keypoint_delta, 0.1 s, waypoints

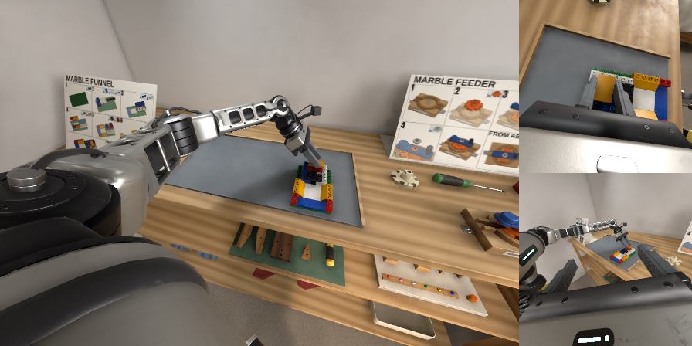R 380 104 15, -60 10 79, 80 -1 60, 110. L 185 367 501, 66 73 -18, -27 0 -96, 31. Base. Head 43 40. Camera 1238, 0 64 76, 100 0 0

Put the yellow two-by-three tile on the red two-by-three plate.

R500500500 L498506500503499509498499490 B500500500 E499500
